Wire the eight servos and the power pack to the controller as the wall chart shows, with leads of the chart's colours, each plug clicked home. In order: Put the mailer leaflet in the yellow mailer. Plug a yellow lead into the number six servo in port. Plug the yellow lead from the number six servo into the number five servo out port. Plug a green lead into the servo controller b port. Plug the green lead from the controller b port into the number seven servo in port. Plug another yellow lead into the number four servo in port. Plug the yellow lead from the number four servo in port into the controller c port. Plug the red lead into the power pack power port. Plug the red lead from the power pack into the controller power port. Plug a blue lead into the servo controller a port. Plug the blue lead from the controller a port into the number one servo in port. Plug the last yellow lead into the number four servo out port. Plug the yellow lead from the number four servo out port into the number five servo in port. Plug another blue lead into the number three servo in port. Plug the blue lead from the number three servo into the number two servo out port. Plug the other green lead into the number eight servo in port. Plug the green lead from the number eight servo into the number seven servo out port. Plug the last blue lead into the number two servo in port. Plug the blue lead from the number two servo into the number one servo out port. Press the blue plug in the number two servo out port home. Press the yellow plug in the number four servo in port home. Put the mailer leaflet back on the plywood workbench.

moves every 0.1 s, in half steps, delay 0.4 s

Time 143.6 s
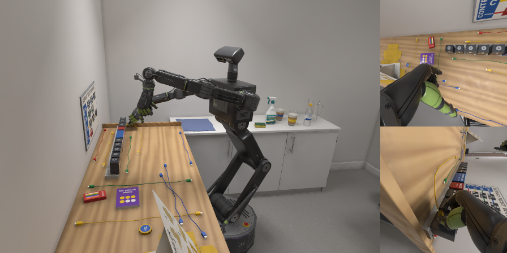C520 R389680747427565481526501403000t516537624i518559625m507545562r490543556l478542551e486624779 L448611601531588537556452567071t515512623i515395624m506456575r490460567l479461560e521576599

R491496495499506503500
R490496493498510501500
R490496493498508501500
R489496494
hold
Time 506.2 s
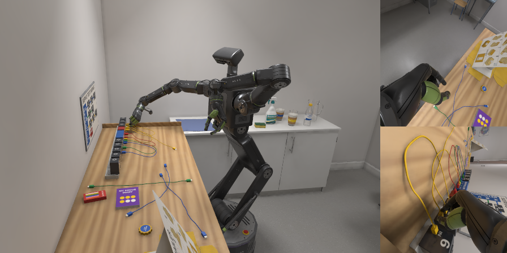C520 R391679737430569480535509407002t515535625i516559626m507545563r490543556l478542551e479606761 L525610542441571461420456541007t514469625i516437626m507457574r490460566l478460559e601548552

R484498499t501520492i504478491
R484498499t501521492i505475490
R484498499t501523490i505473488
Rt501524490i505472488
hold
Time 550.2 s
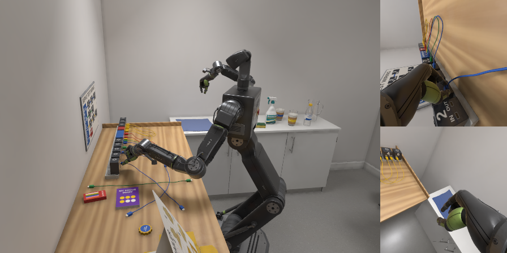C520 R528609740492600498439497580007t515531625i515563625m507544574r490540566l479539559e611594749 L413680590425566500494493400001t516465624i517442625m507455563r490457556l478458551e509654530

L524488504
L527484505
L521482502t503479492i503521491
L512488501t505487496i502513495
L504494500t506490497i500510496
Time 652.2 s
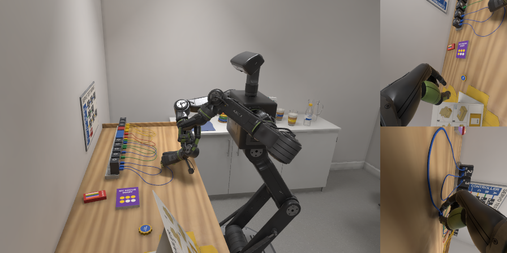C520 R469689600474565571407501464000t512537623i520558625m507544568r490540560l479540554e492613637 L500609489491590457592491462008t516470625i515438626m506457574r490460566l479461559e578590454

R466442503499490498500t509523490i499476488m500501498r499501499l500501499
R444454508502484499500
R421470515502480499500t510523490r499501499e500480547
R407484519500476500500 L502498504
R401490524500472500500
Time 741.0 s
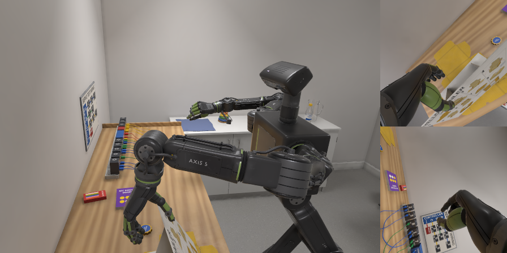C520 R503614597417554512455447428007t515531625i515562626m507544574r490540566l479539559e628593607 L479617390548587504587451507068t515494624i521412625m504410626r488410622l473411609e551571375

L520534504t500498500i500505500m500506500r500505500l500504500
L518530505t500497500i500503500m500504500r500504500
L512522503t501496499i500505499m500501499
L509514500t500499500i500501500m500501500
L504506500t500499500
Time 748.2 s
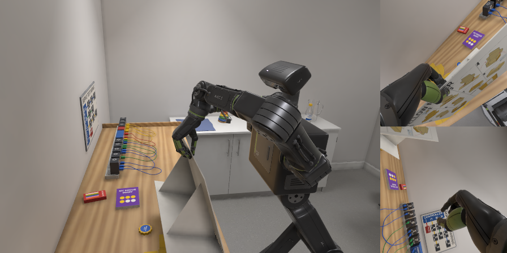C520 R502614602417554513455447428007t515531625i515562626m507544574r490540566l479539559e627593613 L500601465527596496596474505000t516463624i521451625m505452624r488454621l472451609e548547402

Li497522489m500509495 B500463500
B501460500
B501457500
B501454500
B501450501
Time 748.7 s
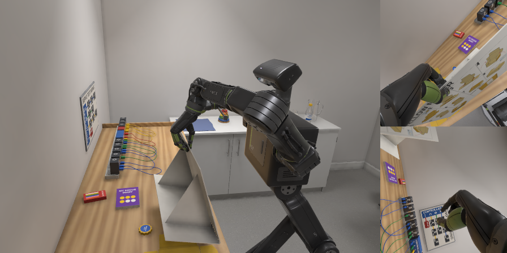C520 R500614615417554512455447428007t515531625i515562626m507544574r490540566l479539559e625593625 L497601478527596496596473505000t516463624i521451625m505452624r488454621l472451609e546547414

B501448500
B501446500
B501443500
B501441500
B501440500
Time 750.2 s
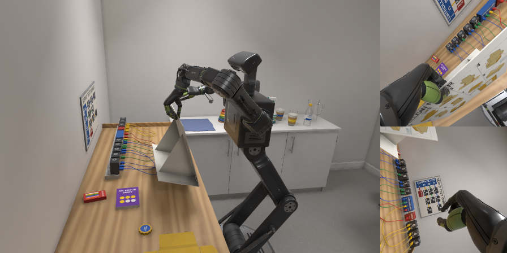C520 R487614703417554512455447428007t515531625i515562626m507544574r490540566l479539559e612593713 L485601566527596496596473505000t516464624i522451625m503453624r488454621l472451609e533547502

B501438500
B501439500
Li497522488m502508495r500501500 B501441500
B501443500
B501445500
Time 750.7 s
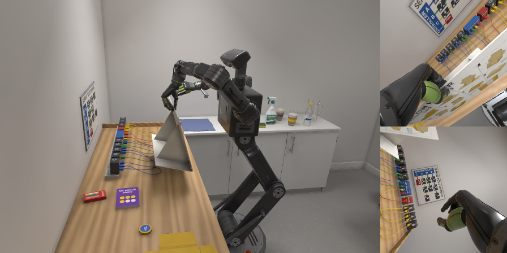C520 R481614741417554512455447428007t515531625i515562626m507544574r490540566l479539559e605592754 L479601604527596496596473505000t516464624i522451625m503452624r488453621l472451609e527548542

B501447500
B501450500
Lm497509494 B501453500
B501456501
B501458501
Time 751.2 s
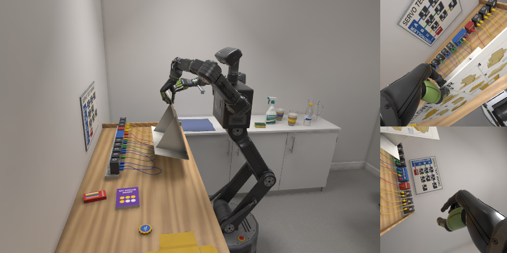C520 R476614771417554512455447428007t515531625i515562626m507544574r490540566l479539559e601592784 L474601634527596496596473505000t516464624i521451625m508452624r487453622l472451609e522548572

B500462500
B500466500
B501469500
R502496495 B501472500
B500477500
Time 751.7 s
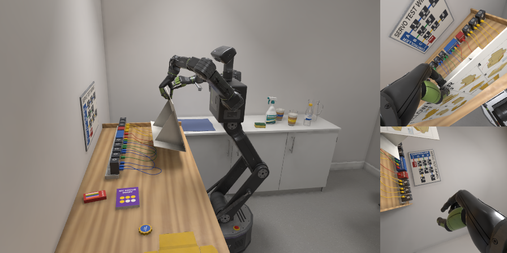C520 R472614795417554512455447428007t515531625i515562626m507544574r490540566l479539559e597592807 L470601658527596496596473505000t516464624i521452625m508452624r488453622l472451609e519548595

B500481500
B500485500
B500489500
Lm498510494 B500493500
hold
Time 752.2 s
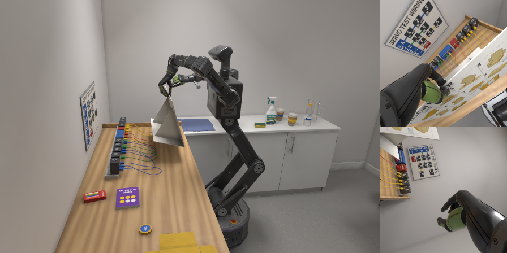C520 R470614810417554512455447428007t515531625i515562626m507544574r490540566l479539559e595592821 L468601673527596496596473505000t516464624i521452625m508452624r488453622l472451609e517548609

hold
Lm502506497
hold
hold
Li498523488m501508496
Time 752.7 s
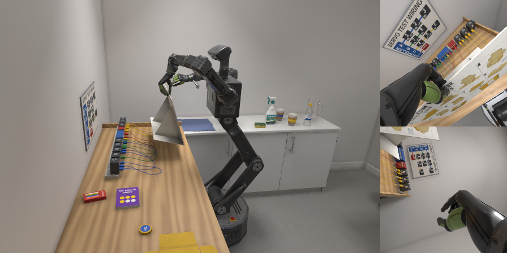C520 R470614814417554512455447428007t515531625i515562626m507544574r490540566l479539559e595592824 L468601677527596496596473505000t515464624i521451625m503453624r488453622l472451609e516548612

hold
hold
hold
L501500502
L501502506
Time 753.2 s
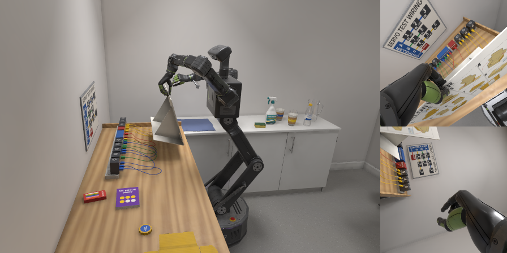C520 R470614814417554512455447428007t515531625i515562626m507544574r490540566l479539559e594593824 L468601677527596496596473505000t515464624i521451625m504452624r487453622l472451609e516547613

L502510510
L502518510500502500500
L502530504
L502538499
L501540497
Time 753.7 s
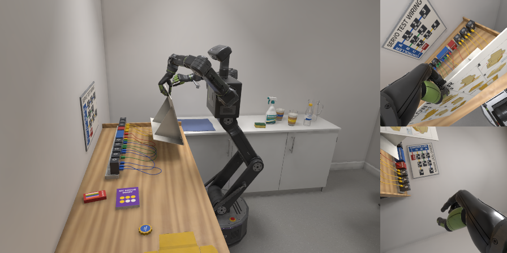C520 R470614814417554512455447428007t515531625i515562626m507544574r490540566l479539559e594592824 L468602678527596496596473505000t515464624i520451625m504452624r487453622l472451609e516547613

L501540497
L502540499
L501538497e492508502
L496536495501500497500e490510502
L489532496502500495500e486514502
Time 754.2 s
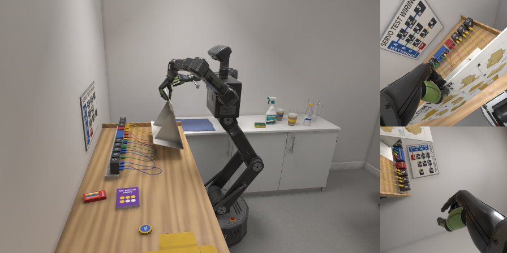C520 R470614814417554512455447428007t515531625i515562626m507544574r490540566l479539559e595592824 L468612679527596495596473504000t515464624i520451625m504452624r487453622l472451609e512551613

L480526494503500492500
L472520491504500489500
L468514488503500488500
L468512488503500488500
L471512489503500488500
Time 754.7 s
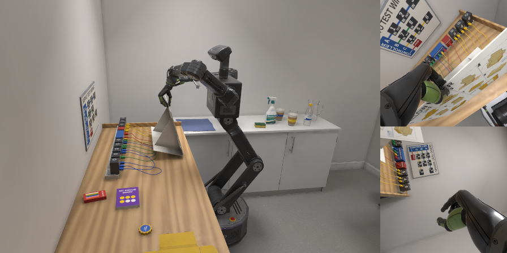C520 R470614814417554512455447428007t515531625i515562626m507544574r490540566l479539559e595592824 L466622679529596496596471504000t515464624i520451625m504452624r487453622l472451609e508555613

L474512492504500489500
L477510493504500489500
L479510492504500489500
L481510491502500490500
L483508492501500493500
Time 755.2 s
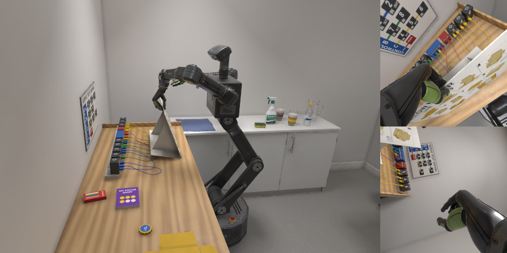C520 R470614814417554512455447428007t515531625i515562626m507544574r490540566l479539559e595592824 L459626677539592498592461503000t515464624i520451625m504452624r487453622l472451609e504560614

L489506496502500495500
L494502496
hold
hold
hold
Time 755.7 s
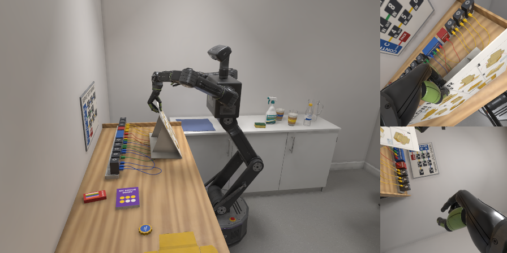C520 R470614814417554512455447428007t515531625i515562626m507544574r490540566l479539559e595592824 L453629675548588501588452502000t515464624i520451625m504452624r487453622l472451609e500565616

Lt501485495i499512495m500504498r500501500
Lt501500500i500501500m500501500r500501500
Lt500502500i500498500m500498500r500498500l500498500
Lt500503499i500496500m500495500r500495500l499496500
Lt500508500i500486501m500486501r499483500l500487500
Lt500511500i500479499m500484501r500486500l499485501
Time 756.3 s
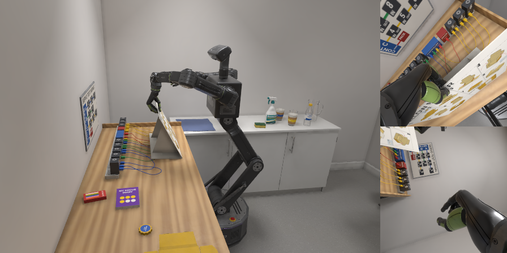C520 R470614814417554512455447428007t515531625i515562626m507544574r490540566l479539559e595592824 L452630675548588501588452502000t515464624i520451625m504452624r487454622l472451609e499566616

Lt500507500i501481497r501491499l500488500
Lt499500500i501492499r501493500l500492500
Lt500496500i501500501r500495500l501495499
Li500504502l501497500
L499496498t500505500i500496500m500493500r500492500l501492500
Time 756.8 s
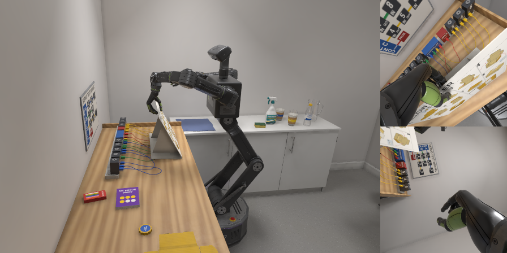C520 R470614814417554512455447428007t515531625i515562626m507544574r490540566l479539559e595592824 L452630675548588501588452502023t515475624i520436625m504438625r487439622l471438610e499566616

L497490497
L491480495
L484468494i500498500e501488511
L479458492e500484515
L473450490
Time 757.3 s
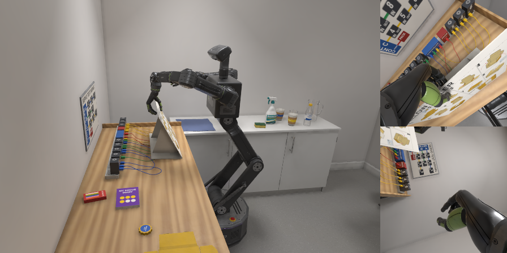C520 R470614814417554512455447428007t515531625i515562626m507544574r490540566l479539559e595592824 L452629675548588501588452502032t515477624i521430625m504430625r488429621l473427609e499566616

L472448491
L476452491
L481462493
L489474494
L494486496
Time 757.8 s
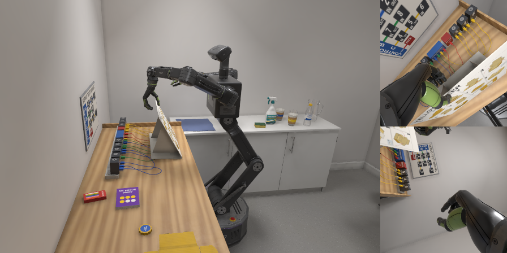C520 R470614814417554512455447428007t515531625i515562626m507544574r490540566l479539559e595592824 L445618673548588501588452502036t515479624i521427625m504428625r488427621l473425609e499563620

hold
hold
hold
hold
hold
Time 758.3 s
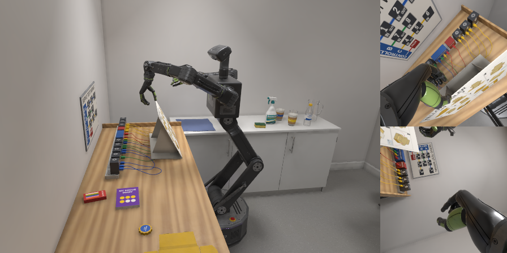C520 R470614814417554512455447428007t515531625i515562626m507544574r490540566l479539559e595592824 L442612673548588501588452502036t515479624i521427625m504428625r488427621l473425609e498562622

Lt500504501i499495501m500504498r500501500
Lt500514502i498484502m500517487r500511495l501505499
Lt501525501i496476501m501526469r501529476l504522490
Lt501528498i495474497m502523460r502532455l507536469
Lt500521497i496483496m502512467r501519457l505529456
Lm501503480r500505472l502513463
Lt500504499r501500490l500501483
Li500499500m500499496l501500496
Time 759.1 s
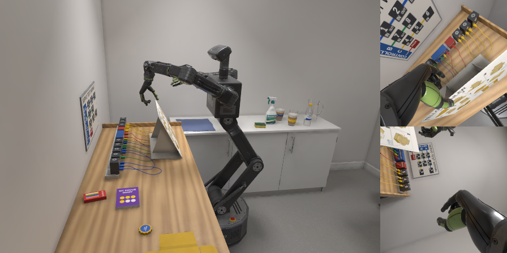C520 R470614814417554512455447428007t515531625i515562626m507544574r490540566l479539559e595592824 L442612673548588501588452502058t515502625i517403626m505454595r489456597l477449598e498562622

Lr501500498l501500498
Lm500500499r500500498
hold
Lr500500499l500499499
L503498497r500499499
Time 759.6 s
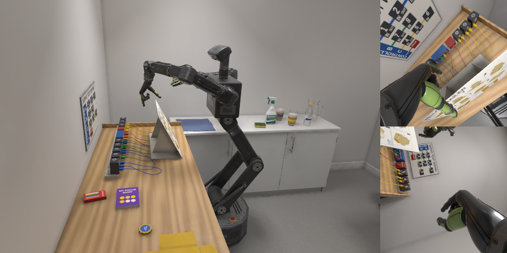C520 R470614814417554512455447428007t515531625i515562626m507544574r490540566l479539559e595592824 L442612673548588501588452502072t515512623i515394624m506456575r490461569l479462562e498562622

L506496489
L511492477r500499499
L522488457498504501500
L531482435496506502500e535486453
L539478418496508502500e547486441
L546476408495508503500e553492434
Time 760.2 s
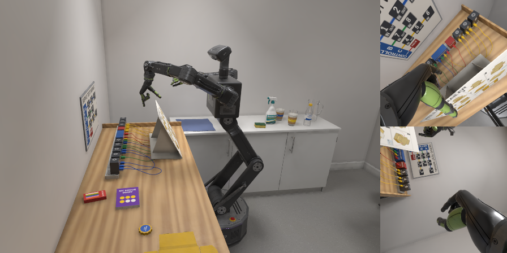C520 R470614814417554512455447428007t515531625i515562626m507544574r490540566l479539559e595592824 L443612671548588501588452502072t515512623i515394624m506457574r490460567l479461560e499562622

L548478405495508503500e558498431
L550478404495508503500e564502433
L554480407495508504500e567508436
L556482408495508504500e570514437
L559484409494508505500e572520440
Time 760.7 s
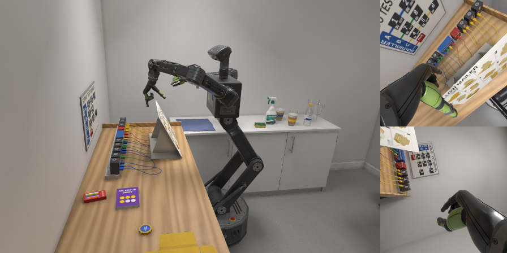C520 R470614814417554512455447428007t515531625i515562626m507544574r490540566l479539559e595592824 L453607649546589494589454498072t515512623i515394624m506457574r490460567l479461560e512559604

L562486410494508505500e574522446
L564490411494506505500
L566492414494506505500
L560496424494506505500
L553496434495506504500
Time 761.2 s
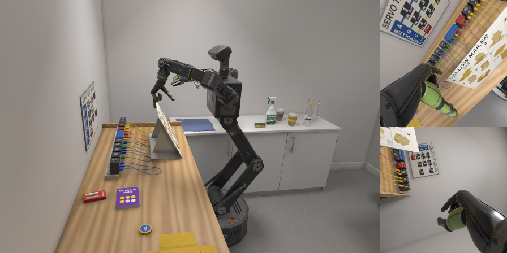C520 R470614814417554512455447428007t515531625i515562626m507544574r490540566l479539559e594593824 L467603627541590487590458494072t515512623i515394624m506457574r490460567l479461560e527562590

L537496452497504503500
L524498471
L509498487498500501500
hold
hold
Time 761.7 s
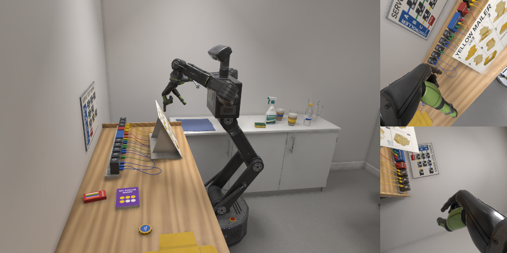C520 R470614813417554512455447428007t515531625i515562626m507544574r490540566l479539559e594593824 L483602606535592481592463490072t515512623i515394624m506457574r490460567l479461560e549574577

hold
hold
L500500500
hold
L498502501
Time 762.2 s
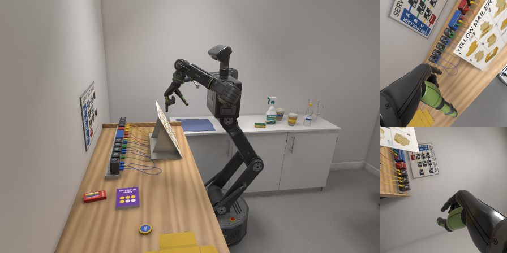C520 R470614813417554512455447428007t515531625i515562626m507544574r490540566l479539559e594593824 L484602604535592481592463491072t515512623i515394624m506457574r490460567l479461560e551576577

hold
hold
hold
hold
hold
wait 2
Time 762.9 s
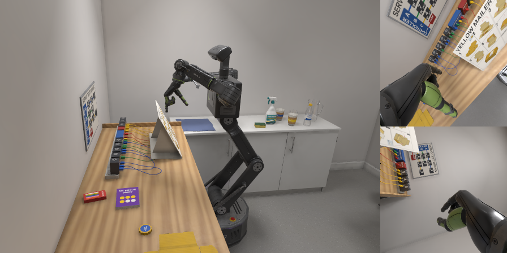C520 R470614814417554512455447428007t515531625i515562626m507544574r490540566l479539559e594593824 L484602604535592481592463491072t515512623i515394624m506457574r490460567l479461560e551576577

hold
hold
hold
hold
hold
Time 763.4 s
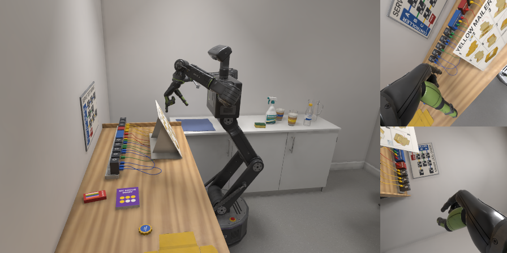C520 R470614814417554512455447428007t515531625i515562626m507544574r490540566l479539559e594593824 L484602604535592481592463491072t515512623i515394624m506457574r490460567l479461560e551576577

done
